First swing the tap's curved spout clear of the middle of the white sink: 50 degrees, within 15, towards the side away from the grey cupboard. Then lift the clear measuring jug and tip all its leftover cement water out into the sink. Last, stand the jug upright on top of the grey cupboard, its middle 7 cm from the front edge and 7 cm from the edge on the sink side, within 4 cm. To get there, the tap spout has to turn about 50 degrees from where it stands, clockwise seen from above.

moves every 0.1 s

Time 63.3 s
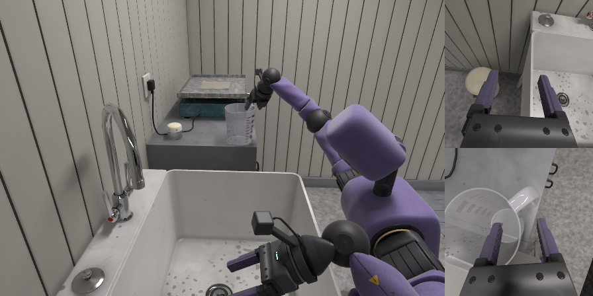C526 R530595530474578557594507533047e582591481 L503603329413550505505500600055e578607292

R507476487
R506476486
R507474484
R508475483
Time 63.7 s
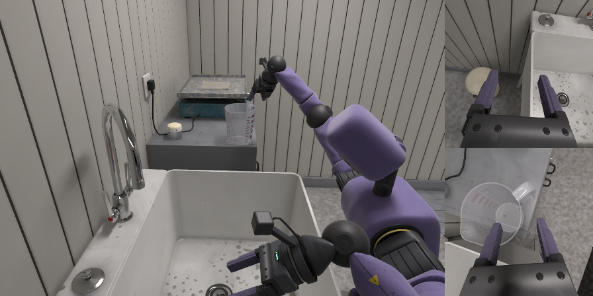C526 R532584524474578557594507533047e580586477 L503603329413550505505500600055e578607292

R508480486
R506486489
R503492494
hold
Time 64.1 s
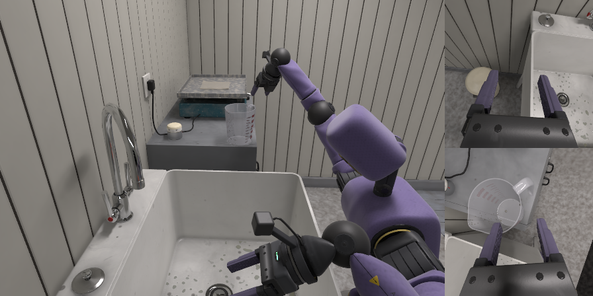C526 R534578520474578557594507533047e580582474 L503603329413550505505500600055e578607292

hold
hold
R502500499
hold
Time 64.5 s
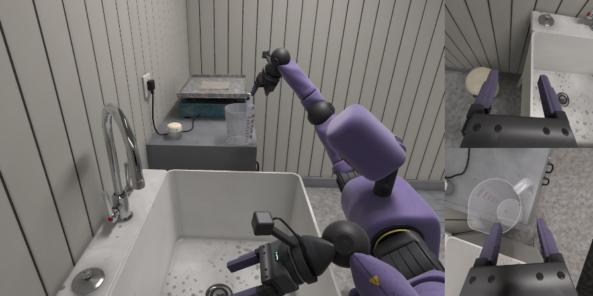C526 R534578520474578557594507533047e580582474 L503603329413550505505500600055e578607292

hold
hold
hold
hold
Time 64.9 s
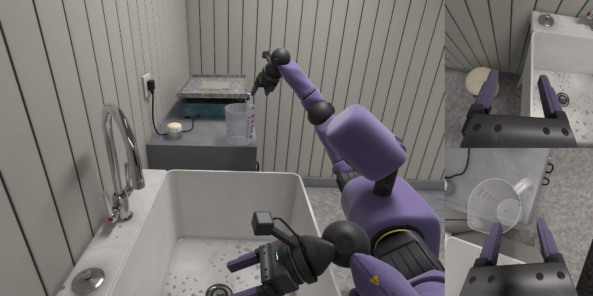C526 R534578520474578557594507533047e580582474 L503603329413550505505500600055e578607292

hold
hold
hold
hold
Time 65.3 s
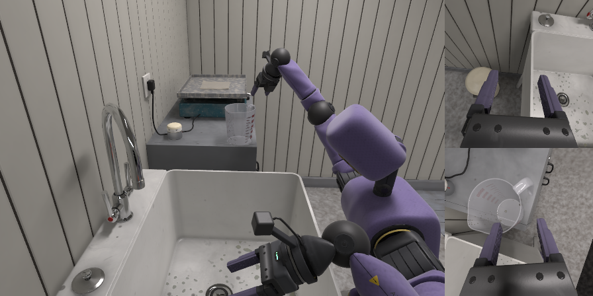C526 R534578520474578557594507533047e580582474 L503603329413550505505500600055e578607292

hold
hold
hold
